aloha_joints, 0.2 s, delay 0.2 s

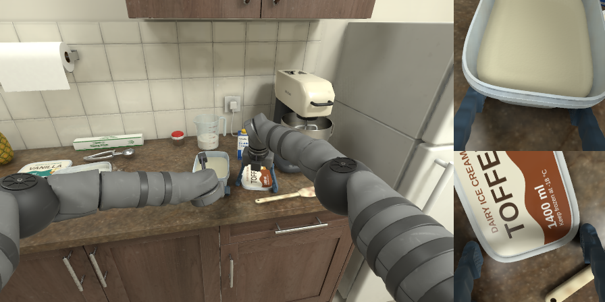R joints 89 4 -106 24 -109 89 -165, 775 -177 15, 18 -7 -98, -36 -93 0, 124. L joints 90 12 -109 78 -156 65 -112, 748 -8 23, 75 -8 -66, -10 -99 0, 103. Camera 110 -8 543, 87 -8 -49, -9 -100 0
[1.568, 0.202, -1.910, 1.364, -2.725, 1.132, -1.962, 0.83, 1.560, 0.075, -1.852, 0.418, -1.897, 1.547, -2.877, 1.00]

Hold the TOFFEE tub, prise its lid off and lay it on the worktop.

[1.570, 0.205, -1.910, 1.369, -2.726, 1.133, -1.961, 1.00, 1.561, 0.075, -1.852, 0.419, -1.897, 1.548, -2.878, 1.00]
